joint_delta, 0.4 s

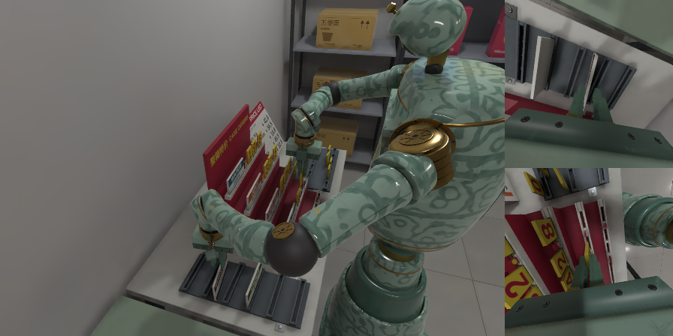R joints 73 19 -83 113 111 -120 38, 355 -31 178, 0 0 -100, -100 -8 0, 5. L joints 72 56 -87 87 103 -87 -20, 480 364 96, 0 0 -100, 98 21 0, 16. Torso joints 379. Base. Camera 138 835 824, 35 -74 -58, -91 -40 -3

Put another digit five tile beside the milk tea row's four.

R491502499498488504493495
